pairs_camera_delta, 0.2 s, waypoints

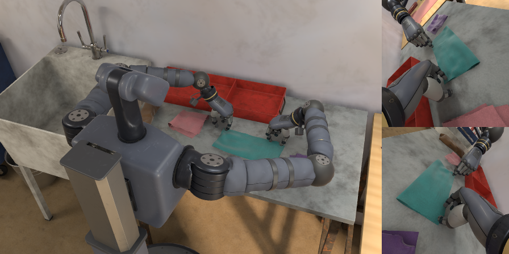R 335 55 1558, 1 71 70, -90 -31 32, 16, tips 15 25 125, 15 68 126, 6 43 74, -10 40 66, -22 39 60. L 127 -1 1636, 1 72 70, -90 -30 32, 15, tips 15 -26 124, 15 -68 125, 6 -44 74, -10 -41 64, -22 -40 58. Base. Camera 1141, -6 -73 -68

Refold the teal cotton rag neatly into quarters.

R: position x=+0 y=+1 z=+2 rotation rx=+0.0 ry=-0.1 rz=+0.1 grip=+1 thumb thumb_x=-1 thumb_y=+0 thumb_z=+0 index index_x=+0 index_y=+1 index_z=-1 middle middle_x=+0 middle_y=+0 middle_z=+0 ring ring_x=+0 ring_y=+0 ring_z=-1 little little_x=+0 little_y=+0 little_z=+0 | L: position x=-10 y=-4 z=+5 rotation rx=-0.1 ry=+0.2 rz=-0.1 grip=+1 thumb thumb_x=+0 thumb_y=+1 thumb_z=+0 index index_x=+0 index_y=+0 index_z=+0 middle middle_x=+0 middle_y=+0 middle_z=-1 ring ring_x=+0 ring_y=+1 ring_z=+1 little little_x=+1 little_y=+1 little_z=+1 | base forward=+0 left=+0 turn_left=+0.0
